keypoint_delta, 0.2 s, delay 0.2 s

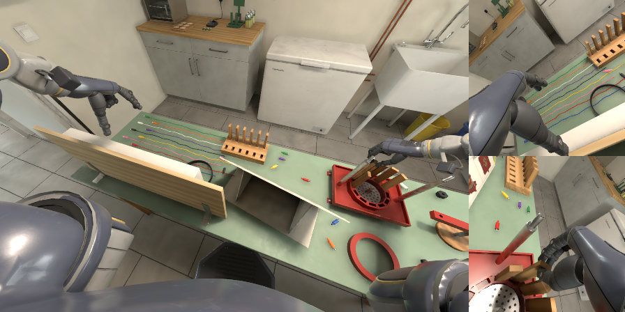R 549 509 337, -3 100 4, -66 -5 75, 7, tips 15 36 124, 23 58 126, 6 57 125, -10 42 56, -22 42 51. L -319 297 350, 0 100 0, -33 0 -95, 96, tips 15 12 123, 23 -106 124, 6 -106 125, -10 -40 66, -21 -39 60. Base. Camera 1469, 0 81 59, 100 0 0

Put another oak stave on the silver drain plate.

R504504496494500503503501492t502519493i499491497m499491496r500500500l501499501 L500500500t500500500i500500500m500500500l500500500 B500500500
